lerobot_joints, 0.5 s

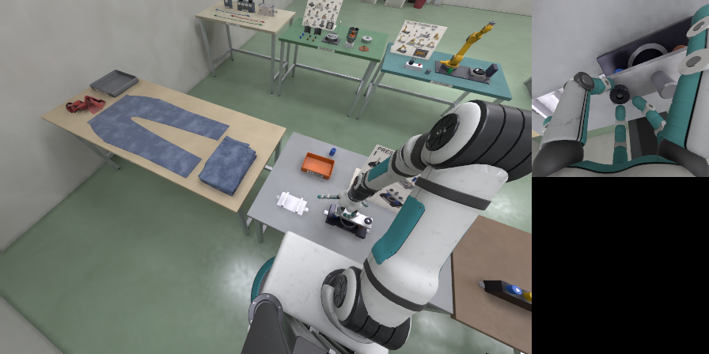R joints -2 35 129 -1 16 169, 443 12 965, 0 0 -100, -97 -23 0, 40, tips 0 -27 147, 113 -36 129, 17 23 147, -17 23 147, -113 -37 129. Torso joints 860. Base. Camera 4 216 1790, 46 22 -86, 42 -91 0
{"j1.pos": -1.7, "j2.pos": 34.7, "j3.pos": 129.4, "j4.pos": -0.6, "j5.pos": 16.0, "j6.pos": 168.7, "grip.pos": 25, "thumb_x.pos": 0.0, "thumb_y.pos": -27.4, "thumb_z.pos": 146.7, "index_x.pos": 112.7, "index_y.pos": -36.3, "index_z.pos": 129.0, "middle_x.pos": 16.6, "middle_y.pos": 23.0, "middle_z.pos": 146.9, "ring_x.pos": -16.6, "ring_y.pos": 23.0, "ring_z.pos": 146.9, "little_x.pos": -112.6, "little_y.pos": -36.6, "little_z.pos": 129.3, "t1.pos": 860.0, "forward.pos": 0.0, "left.pos": 0.0, "turn_left.pos": 0.0}

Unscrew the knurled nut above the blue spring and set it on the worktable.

{"j1.pos": -1.7, "j2.pos": 35.1, "j3.pos": 129.4, "j4.pos": -0.6, "j5.pos": 15.3, "j6.pos": 168.8, "grip.pos": 6, "thumb_x.pos": 0.0, "thumb_y.pos": 6.0, "thumb_z.pos": 127.1, "index_x.pos": 106.7, "index_y.pos": -34.4, "index_z.pos": 134.1, "middle_x.pos": -2.3, "middle_y.pos": -2.4, "middle_z.pos": 130.9, "ring_x.pos": 2.2, "ring_y.pos": -2.3, "ring_z.pos": 130.9, "little_x.pos": -106.4, "little_y.pos": -34.5, "little_z.pos": 134.5, "t1.pos": 860.1, "forward.pos": 0.0, "left.pos": 0.0, "turn_left.pos": 0.0}
